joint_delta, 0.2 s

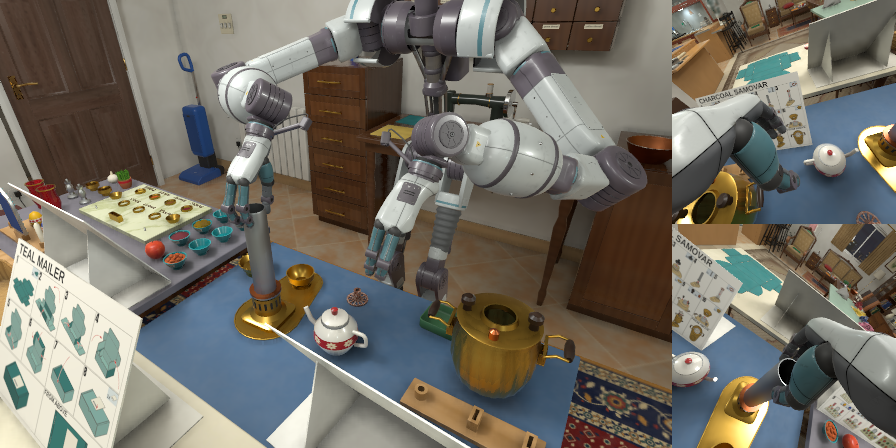R joints 84 37 -77 106 42 -75 61, 728 -37 248, 0 0 -100, 99 16 0, 46, tips 22 25 153, 31 91 154, 5 93 154. L joints 40 47 -25 118 36 -83 59, 659 263 217, 0 -24 -97, -96 -27 6, 77, tips 21 -9 153, 30 -107 155, 6 -107 155. Torso joints 530. Base. Camera 1222 633 662, -66 -57 -49, -64 77 -4

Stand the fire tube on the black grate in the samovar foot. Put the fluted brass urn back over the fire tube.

R496500499499495502500485t502527493i499482496m501489497 L499500500500500500500501t500500500i500500500m500500500 B500500500
